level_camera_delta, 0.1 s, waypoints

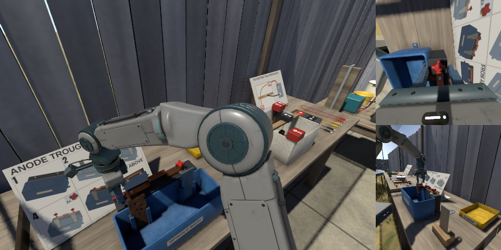R -228 488 364, 0 100 -1, -58 1 82, 50. Base. Camera 657, 0 53 85, 100 0 0

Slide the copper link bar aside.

R513488509500500500492 B500500500
